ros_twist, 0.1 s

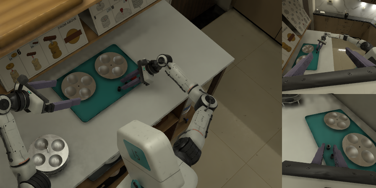R 540 -461 821, 48 54 -69, 74 -67 0, 32. L 497 -48 1279, -20 -84 -50, -96 7 27, 128. Base. Camera -86 406 2466, 27 -45 -85, -77 -63 10

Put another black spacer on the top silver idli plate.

right_twist: {linear: {x: 0.023, y: 0.028, z: -0.041}, angular: {x: 0.00, y: 0.00, z: 0.00}}
right_gripper: {position: 0.032}
left_twist: {linear: {x: 0.000, y: 0.000, z: 0.000}, angular: {x: 0.00, y: 0.00, z: 0.00}}
left_gripper: {position: 0.128}
cmd_vel: {linear: {x: 0.000, y: 0.000}, angular: {z: 0.00}}
